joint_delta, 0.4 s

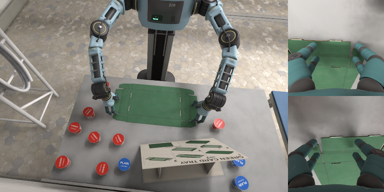R joints 85 27 -115 45 -62 70 11, 594 -250 877, -7 17 -98, -100 -2 7, 83, tips 19 -50 131, 19 50 131, -19 50 131, -19 -50 131. L joints 89 26 -125 46 -53 66 10, 592 248 876, -7 -18 -98, 100 -1 -7, 84, tips 19 50 131, 19 -50 131, -19 -50 131, -19 50 131. Torso joints 746. Base. Camera 1021 -24 1799, -49 -5 -87, -11 99 1

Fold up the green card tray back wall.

R496511495531493481516501t500500500i500500500m500500500r500500500 L499510495534492479517501t500500500i500499500m500499500r500501500 B500500500
